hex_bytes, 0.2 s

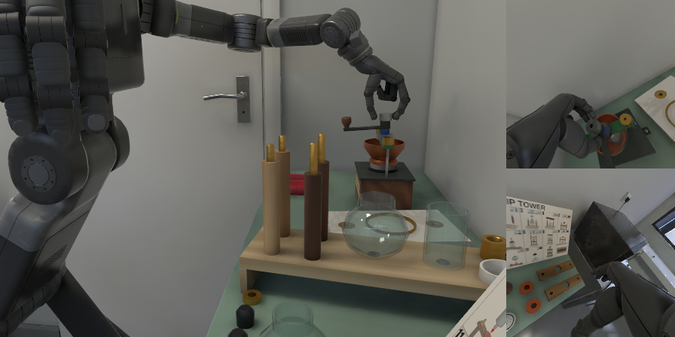R -111 28 279, 0 100 0, 36 0 -93, 96, tips 15 -12 123, 21 106 124, 4 106 125, -13 107 122, -28 104 102. L 303 151 1004, 1 100 0, -100 1 4, 34, tips 15 -22 124, 24 -71 125, 6 -72 125, -10 -40 66, -21 -39 59. Base. Camera 377, -1 26 96, 100 3 0

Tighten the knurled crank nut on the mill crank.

8008008008008008000008008008008008008008008008008008008008008008008017FA8007FD7F82E6A55800800800800800800800800800800800800800800800800800800
